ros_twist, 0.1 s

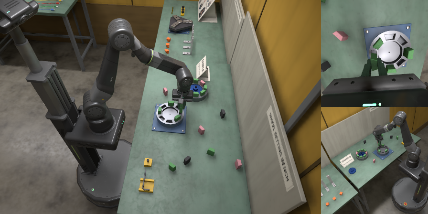R 523 103 983, 0 0 -100, -100 -2 0, 17. Base. Camera 508 -704 1949, -8 63 -77, 99 13 0

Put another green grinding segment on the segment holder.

twist: {linear: {x: 0.000, y: 0.000, z: -0.091}, angular: {x: 0.00, y: 0.00, z: 0.00}}
gripper: {position: 0.000}
cmd_vel: {linear: {x: 0.000, y: 0.000}, angular: {z: 0.00}}
